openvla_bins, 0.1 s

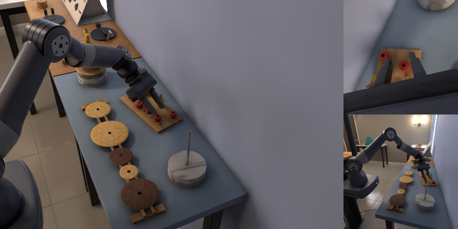R -50 -20 1252, 59 78 20, -51 55 -66, 37. Base. Camera 1745, 3 -76 -65

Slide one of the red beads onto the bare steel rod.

127 132 132 128 128 128 86 128 128 128
